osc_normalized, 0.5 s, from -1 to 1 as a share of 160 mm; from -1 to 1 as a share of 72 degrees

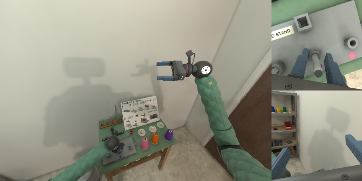R 619 -150 712, 18 98 -7, 94 -15 31, 110. L 536 120 73, 28 -8 -96, -25 -97 0, 32. Camera 151 -4 885, 84 -3 -54, -4 -100 0

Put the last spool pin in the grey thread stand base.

[0.003, -0.001, -0.001, 0.000, 0.000, 0.000, -1.00, 0.490, 0.059, 0.201, 0.000, 0.000, 0.000, 0.42]
